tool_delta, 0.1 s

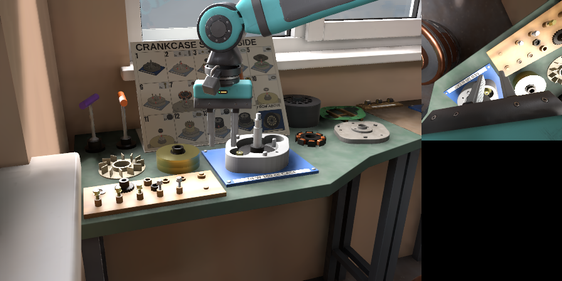R 23 287 740, 0 100 0, -100 0 5, 32. Base. Camera 396, 0 36 93, 100 1 0

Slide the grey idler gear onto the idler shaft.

R495572504499500500500 B500500500
